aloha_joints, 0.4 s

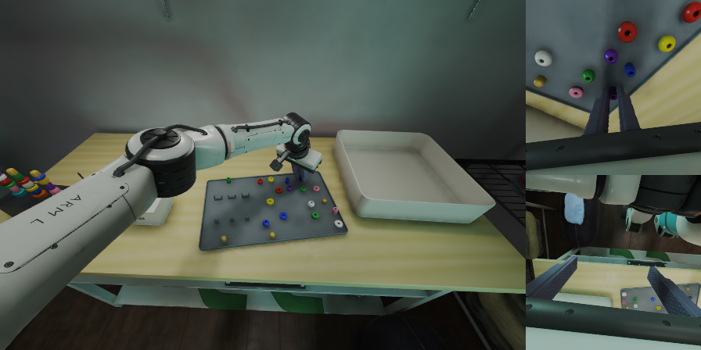R joints 157 70 -98 128 -34 115 -109, 201 -280 355, 0 0 -100, 0 100 0, 128. L joints 84 -8 -101 38 88 -58 17, 650 -76 23, 32 -20 -93, 54 84 0, 14. Torso joints 331. Base. Camera 152 9 504, 71 8 -70, 11 -99 0
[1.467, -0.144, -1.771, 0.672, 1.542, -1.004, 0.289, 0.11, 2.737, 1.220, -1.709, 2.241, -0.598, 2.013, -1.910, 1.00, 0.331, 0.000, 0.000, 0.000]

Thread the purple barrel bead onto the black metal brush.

[1.586, 0.029, -1.776, 0.951, 1.562, -1.054, 0.384, 0.00, 2.735, 1.223, -1.711, 2.248, -0.601, 2.009, -1.909, 1.00, 0.333, 0.000, 0.000, 0.000]
